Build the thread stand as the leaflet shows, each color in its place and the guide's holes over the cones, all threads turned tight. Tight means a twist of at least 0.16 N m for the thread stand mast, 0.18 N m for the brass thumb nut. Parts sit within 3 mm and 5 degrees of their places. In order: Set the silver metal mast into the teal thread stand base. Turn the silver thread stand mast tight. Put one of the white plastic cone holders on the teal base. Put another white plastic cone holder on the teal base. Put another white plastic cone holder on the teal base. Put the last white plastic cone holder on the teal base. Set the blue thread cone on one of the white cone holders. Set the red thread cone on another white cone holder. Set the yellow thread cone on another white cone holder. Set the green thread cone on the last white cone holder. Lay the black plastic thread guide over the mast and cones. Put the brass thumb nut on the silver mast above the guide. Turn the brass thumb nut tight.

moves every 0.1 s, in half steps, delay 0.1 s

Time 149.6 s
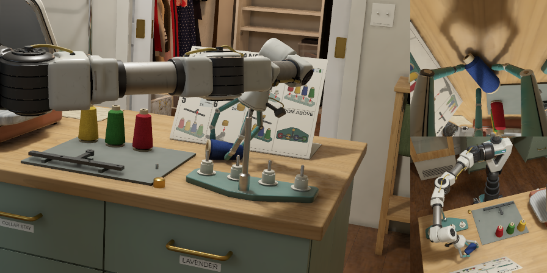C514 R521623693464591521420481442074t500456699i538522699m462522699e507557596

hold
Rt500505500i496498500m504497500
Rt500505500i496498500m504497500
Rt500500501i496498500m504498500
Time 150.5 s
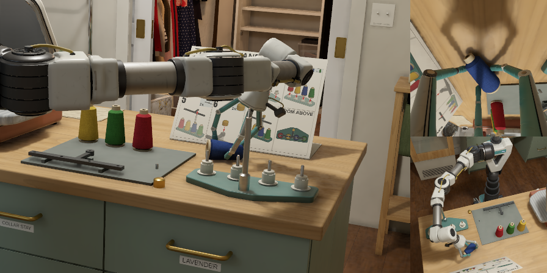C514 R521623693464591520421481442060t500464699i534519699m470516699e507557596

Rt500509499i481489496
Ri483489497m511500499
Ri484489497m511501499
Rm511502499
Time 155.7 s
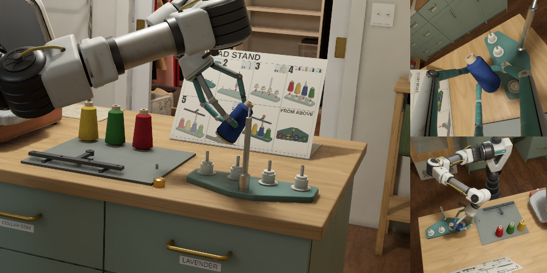C514 R524593657567573489428562469053t500471698i535521700m475515699e507527581

R494496447488518450500e480488546
R496496448488518450500e469472554
R495498450488518450500e452448565
R497502451489518453500e443446572
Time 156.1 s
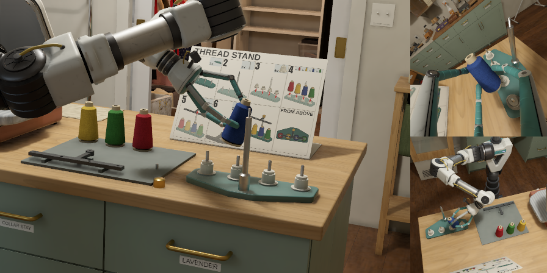C514 R524592648583552478444577470053t500471698i534521700m475515699e504525588

R498508453490516456500e442454575
R499520463492512468500e458480561
R499528477e476502544
R499524488498504492500e491510525
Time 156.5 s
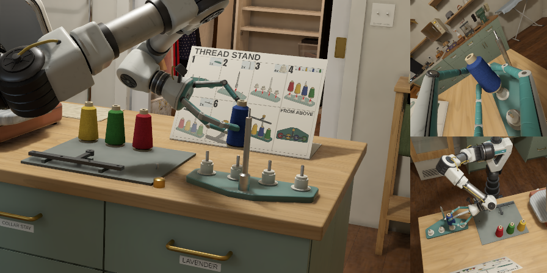C514 R525593641590531469460586470053t500471698i534521700m475515699e495517599

R498514495
hold
hold
hold
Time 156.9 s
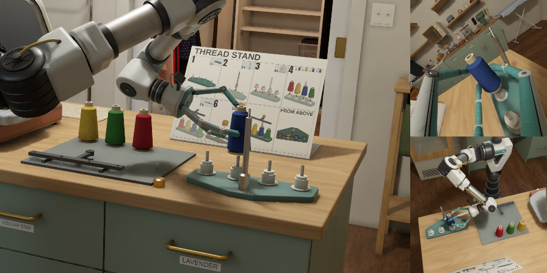C514 R525595640590529468461587470053t500471698i534521700m475515699e494518603

hold
R498500499
R499504497499500502500
R499516497
R499528497
R499540497
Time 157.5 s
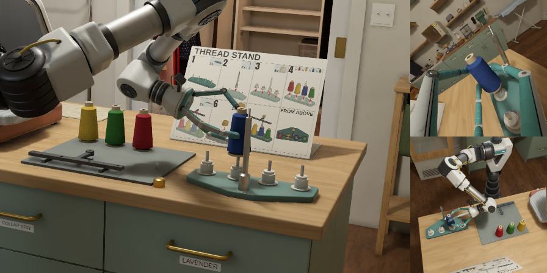C514 R525597640590530467460586469053t500471698i534521700m475515699e494518603

R498546499
R496548498
R496548498
R496542498
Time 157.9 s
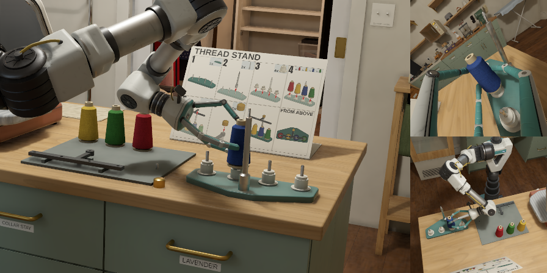C514 R525604640590530467460586469053t500471698i534521700m475515699e494522606

R496534498
R496520498
R496510498
hold
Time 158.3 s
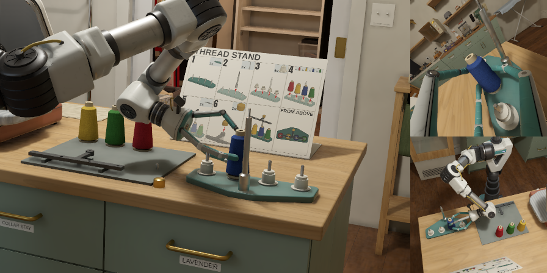C514 R525610640590530467460586469053t500471698i534521700m475515699e494526608

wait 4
R497496501
hold
hold
hold
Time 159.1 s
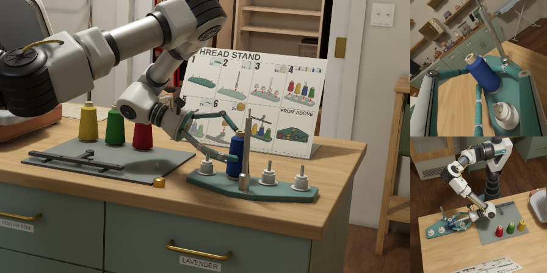C514 R525610640590530467460586469053t500471698i534521700m475515699e495527608

hold
R496494498t500501500i490494498m506500499
Rt500501500i500500501m500500501
Rt500499500i501500500m499501500
Rt500498500i501500500m499501500
Rt500497500i501500499m498501499
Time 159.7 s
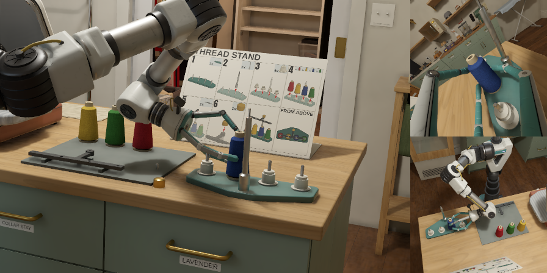C514 R525610640590530467460586469056t500470698i536522700m473515699e494527608

Rt500497500i502501500m498502500
Rt500489500i506503499m490506500
Rt500486501i509504500m488507501
Rt500489501i506503500m490506500
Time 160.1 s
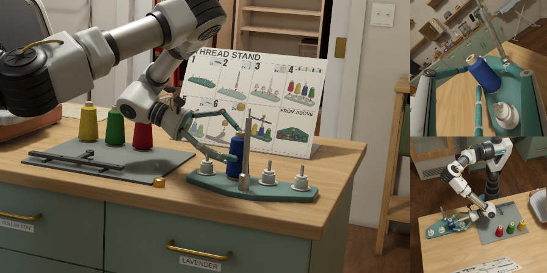C514 R525610640590530467460586469071t500461698i541524700m466520699e494527608

Rt500495501i501500500
Rt500498500i498499500m498501500
R490488502i496498500
R477478506
R453458516
